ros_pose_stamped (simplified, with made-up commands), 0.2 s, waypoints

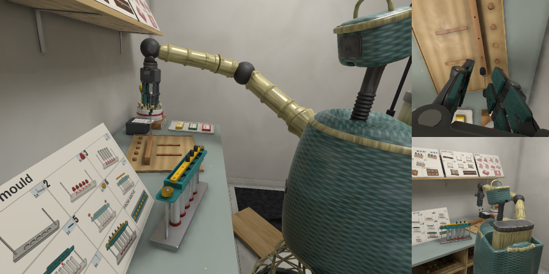R 858 -168 250, 0 1 -100, 100 4 0, 32. Base. Camera 282 745 474, 28 -89 -35, -94 -33 8
pose: {position: {x: 0.8582, y: -0.1676, z: 0.2495}, orientation: {x: -0.693, y: -0.721, z: -0.001, w: 0.004}}
gripper: {position: 0.0316}
base: {forward: 0.0000, left: 0.0000, turn_left: 0.000}

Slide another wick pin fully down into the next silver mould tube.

pose: {position: {x: 0.8637, y: -0.1712, z: 0.2389}, orientation: {x: -0.693, y: -0.721, z: -0.003, w: 0.000}}
base: {forward: 0.0000, left: 0.0001, turn_left: 0.000}
